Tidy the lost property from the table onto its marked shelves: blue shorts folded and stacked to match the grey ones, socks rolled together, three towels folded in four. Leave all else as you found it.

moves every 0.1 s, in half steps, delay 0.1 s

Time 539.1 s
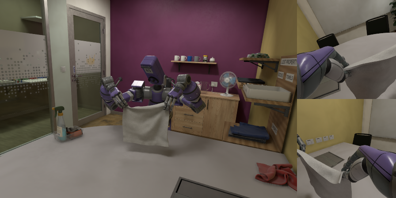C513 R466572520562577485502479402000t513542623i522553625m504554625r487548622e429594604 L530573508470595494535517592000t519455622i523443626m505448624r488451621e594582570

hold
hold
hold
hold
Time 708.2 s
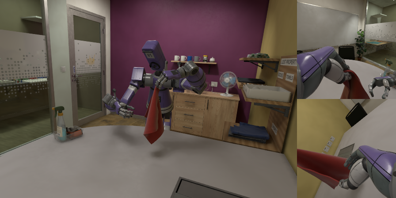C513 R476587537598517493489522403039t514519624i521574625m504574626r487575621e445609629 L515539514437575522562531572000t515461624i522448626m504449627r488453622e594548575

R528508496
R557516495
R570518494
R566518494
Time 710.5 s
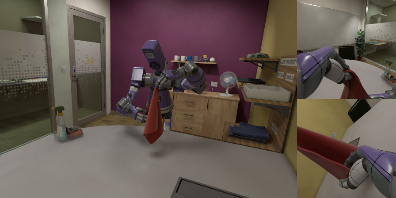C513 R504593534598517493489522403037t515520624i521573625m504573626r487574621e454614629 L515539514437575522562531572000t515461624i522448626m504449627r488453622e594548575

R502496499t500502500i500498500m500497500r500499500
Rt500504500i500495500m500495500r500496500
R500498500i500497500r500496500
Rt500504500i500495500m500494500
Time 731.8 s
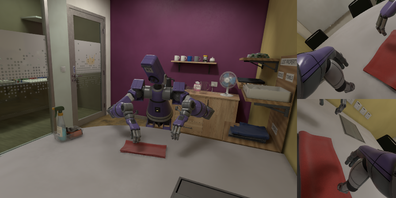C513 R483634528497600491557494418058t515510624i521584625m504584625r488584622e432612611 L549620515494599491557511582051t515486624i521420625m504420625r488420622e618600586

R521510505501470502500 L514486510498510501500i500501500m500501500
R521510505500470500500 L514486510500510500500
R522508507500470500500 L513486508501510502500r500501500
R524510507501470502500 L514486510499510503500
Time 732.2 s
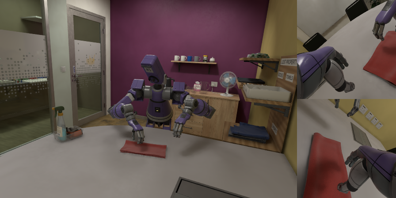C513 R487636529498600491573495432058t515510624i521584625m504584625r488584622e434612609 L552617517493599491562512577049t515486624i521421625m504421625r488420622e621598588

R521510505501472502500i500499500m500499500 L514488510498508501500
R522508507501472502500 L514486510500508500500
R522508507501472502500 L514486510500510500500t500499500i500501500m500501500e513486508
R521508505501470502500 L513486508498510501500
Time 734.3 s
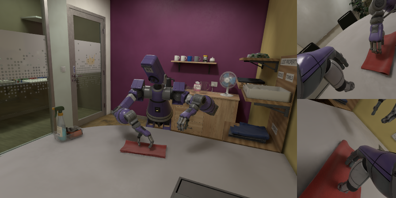C513 R499647533500600491598499482057t516511624i521583625m504583625r488584622e444613603 L560609522489599490575515564047t515484624i521422625m504422625r488422622e628594593

R498518501
R498512501
hold
hold
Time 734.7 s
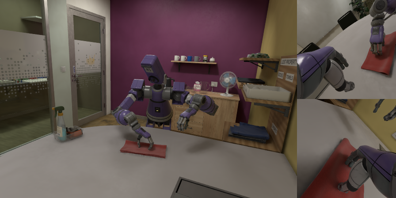C513 R499649533500600491598498481057t515511624i521583625m504583625r488584622e444615604 L560609522489599490575515564047t515484624i521422625m504422625r488422622e628594593

Rt500502500i500497500m500497500r500497500
Rt500507500i500496500m500498500r500494500
Rt500515499i500492500m500496500
Rt501520498i500489499m500495499r500496500
Rt501517498i500490499m500494499r500496500
Rt501509498i500492499m500494499r500494500
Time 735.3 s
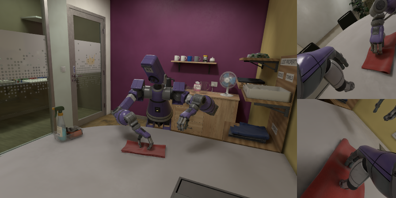C513 R499649533500600491598498481039t515523623i521576625m504579625r488578622e444615604 L560609522489599490575515564047t515484624i521422625m504422625r488422622e628594593

Rt500502500i500496500m500496500r500494500
Rt500496501i500499500m500499501r500497500
Rt499490502i500504501m500502501r500502500
Rt499487502i500506501m500503501r500505500
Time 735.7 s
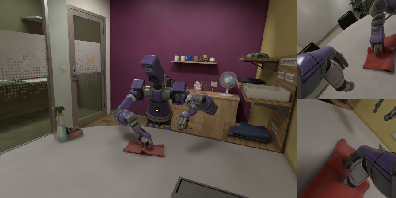C513 R499649533500600491598498481026t516531622i521570624m504573624r488572622e444615604 L560609522489599490575515564047t515484624i521422625m504422625r488422622e628594593

Rt499488502
Rt500490501i501505501m500502501
Ri501504500
Rt501495500m500501500
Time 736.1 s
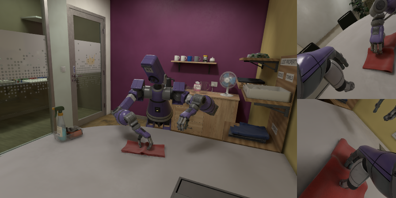C513 R499649533500600491598498481041t514519624i521575625m504576625r488576622e444615604 L560609522489599490575515564047t515484624i521422625m504422625r488422622e628594593

Rt501499500i500501500r500498500
Rt501507499i500496500m500498499r500494500
Rt501515498i500492499m500496499
Rt502522496i500488498m500493499
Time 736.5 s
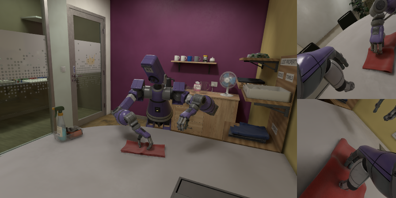C513 R499649533500600491598498481041t515519624i521575625m504576625r488573622e444615604 L560609522489599490575515564047t515484624i521422625m504422625r488422622e628594593

Rt502524494i499487497m500493498r500498500
Rt501516496m500494499r500497500
Rt500505499i500495499m500496500r500495500
Rt500498502i500497501r500495500
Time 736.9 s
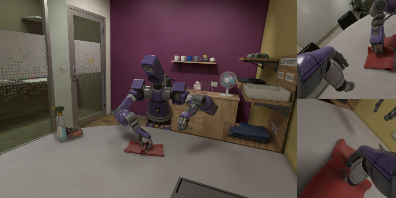C513 R499650533500600491598499481011t516540620i520564623m504568623r488569622e444615604 L560609522489599490575515564047t515484624i521422625m504422625r488422622e628594593

Rt500497502i500498501r500495500
Rt500497502
Ri500498500m500498501r500496500
hold
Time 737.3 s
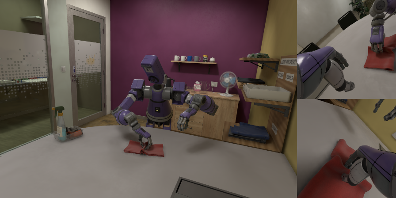C513 R499649533500600491598498481013t516536622i520564625m504566624r488564622e444615604 L560609522489599490575515564047t515484624i521422625m504422625r488422622e628594593

Rt500501500i500497500m500498500r500497500
Rt500507498i500494498m500496499
Rt501510497i500492498m500495499r500498500
Rt502516494i500488496m500494498
Rt502519492i500486496m500493498r500498500
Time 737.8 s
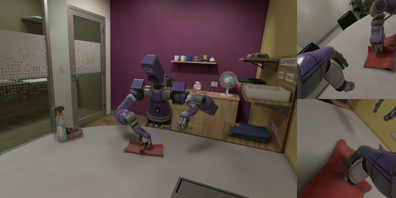C513 R499649533500600491598498481009t516538622i521562624m504563624r488561622e444615604 L560609522489599490575515564047t515484624i521422625m504422625r488422622e628594593

Rt503524489i499483494m500491497r500498499
hold
Rr500497499
Rt503520491i500485495r500497500
Rt502517493i500487496m501493498
Rt502515494i500488496m500494498
Rt502517494i500487496r500497500
Rt502518493m500493497
Rt503522490i500484494m501492497
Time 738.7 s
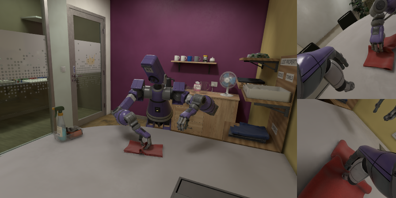C513 R499649533500600491598498481006t516539623i521560625m504561625r487557623e444615604 L560609522489599490575515564047t515484624i521422625m504422625r488422622e628594593

Rt503527487i499481492m501490496
Rt504530485i499479491m501489496
Rt504532483i499478490m500488495
Rt505533482i500477490r500497499
hold
R500502500m501488495
Ri501476490
R499498498t506533482m502488495r500497499
R499490498t505534481m501487494
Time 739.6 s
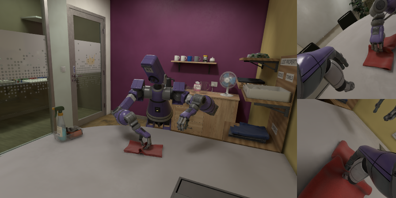C513 R499649533500600491598498481004t515540623i519560625m503560625r487556622e444615604 L560609522489599490575515564047t515484624i521422625m504422625r488422622e628594593

R500482500i498476489m501487494r501496499
R500476500t504535481
R500474500
R500474500m501487494
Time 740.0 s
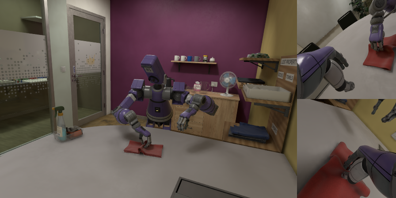C513 R499646533500600491598499481004t518540623i524559626m504559625r487554622e444613603 L560609522489599490575515564047t515484624i521422625m504422625r488422622e628594593

R500476500
R500484500
hold
hold
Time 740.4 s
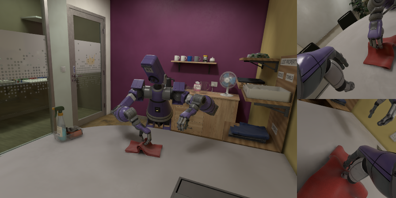C513 R499641533500600491598499481004t518540623i524559626m505559625r488554622e444611602 L560609522489599490575515564047t515484624i521422625m504422625r488422622e628594593

hold
hold
hold
R502500499
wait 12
R500484500e494486496
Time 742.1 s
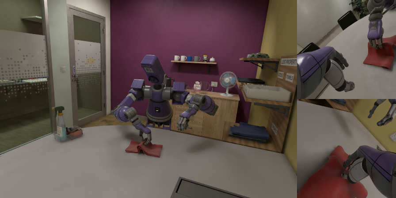C513 R499641533500600491598499481004t518540623i525559626m505559625r488554622e444611602 L560609522489599490575515564047t515484624i521422625m504422625r488422622e628594593

R499468498
R499460498
R500462500
R501462502
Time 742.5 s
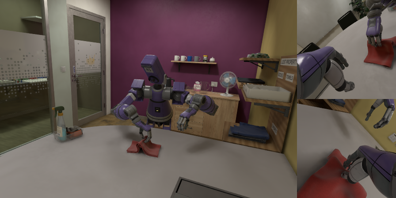C513 R499636533500600491598499481004t518540623i525559626m505559625r488554622e443608601 L560609522489599490575515564047t515484624i521422625m504422625r488422622e628594593

R500460500
R500456500
R500452500
R502450499
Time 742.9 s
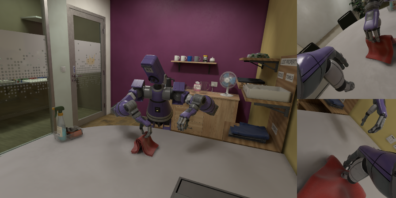C513 R499627533500600491598499481004t518540623i525559626m505559625r488554622e443604599 L560609522489599490575515564047t515484624i521422625m504422625r488422622e628594593

R500448500
R500450500
R500452500
R500470500
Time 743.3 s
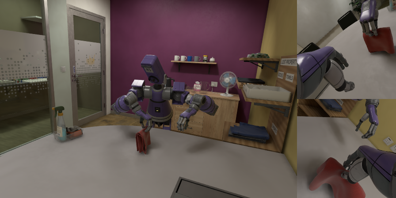C513 R499616533500600491598499481004t518540623i525559626m505559625r488554622e443599597 L560609522489599490575515564047t515484624i521422625m504422625r488422622e628594593

R500490500
hold
hold
hold
